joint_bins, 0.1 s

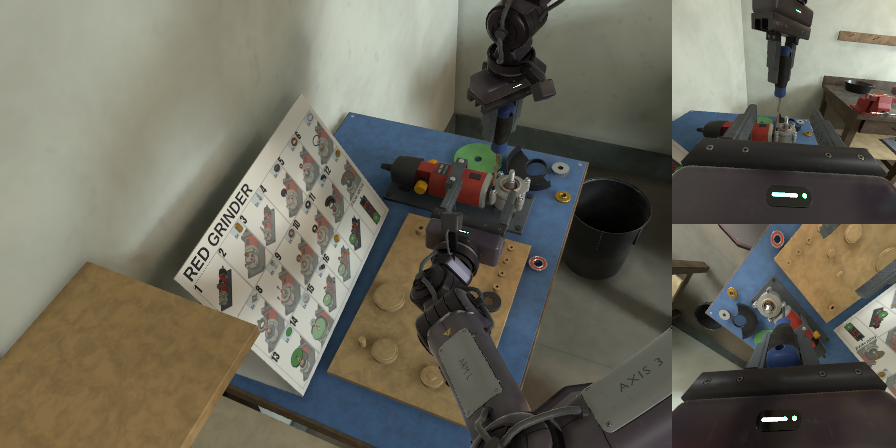R joints 119 37 -129 118 -63 8 -156, 423 -175 224, 4 -4 -100, 63 78 -1, 33. L joints 48 44 -94 94 4 40 -132, 412 -53 192, 0 -100 1, -100 0 0, 75. Torso joints 849. Base. Camera 269 607 898, 36 -55 -75, -90 -43 -12

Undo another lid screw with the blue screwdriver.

127 130 131 127 125 130 146 1 128 128 128 128 128 128 128 175 128 128 128 128
